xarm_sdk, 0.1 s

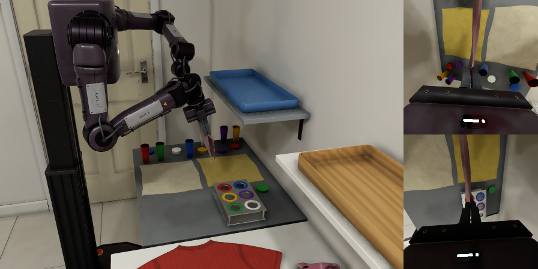R 453 -98 262, 30 1 -95, 95 3 30, 2. L 446 110 260, 30 0 -95, -95 -3 -30, 2. Base. Camera 221 -1254 797, 16 89 -42, 98 -18 -1
right.set_servo_cartesian([452.5, -97.7, 262.3, 162.3, 0.1, 92.1])
right.set_gripper_position(19)
left.set_servo_cartesian([445.9, 109.6, 260.0, -162.6, -0.3, -88.3])
left.set_gripper_position(19)
base.move(0.0, 0.0, 0.0)

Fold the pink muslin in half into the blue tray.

right.set_servo_cartesian([445.6, -103.2, 264.8, 161.8, -0.2, 92.1])
right.set_gripper_position(24)
left.set_servo_cartesian([439.0, 104.2, 263.7, -162.0, 0.2, -88.3])
left.set_gripper_position(22)
base.move(-1.6, -1.1, 0.0)
